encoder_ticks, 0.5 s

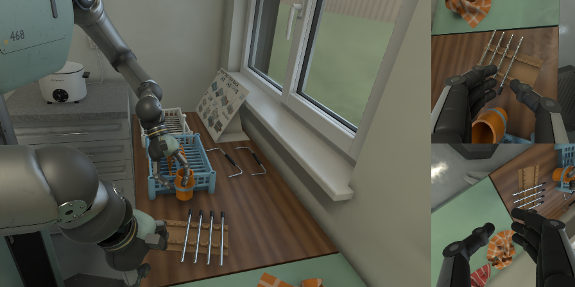R joints 64 70 -88 120 -50 -3 44, 421 -213 237, 10 46 -88, 1 89 46, 25, tips 0 -23 145, 23 21 146, 0 20 146, -23 21 146. L joints 0 49 -44 125 -25 -47 110, 399 103 166, 46 -39 -80, -86 -40 -31, 20, tips 0 20 145, 23 -18 147, 0 -18 147, -23 -18 147. Torso joints 922. Base. Camera 558 -560 689, -7 87 -49, 99 12 8
2773,2849,1045,3413,1481,2011,2548,25,0,-23,145,23,21,146,0,20,146,-23,21,146,2051,2605,1542,3473,1768,1518,3301,20,0,20,145,23,-18,147,0,-18,147,-23,-18,147,922,0,0,2048

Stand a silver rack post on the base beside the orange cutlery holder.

2773,2852,1045,3416,1482,2010,2548,26,0,-24,145,23,21,146,0,21,146,-23,21,147,2283,2266,1472,3232,1221,1262,3587,20,0,20,145,23,-18,147,0,-17,147,-23,-17,147,922,0,0,2048
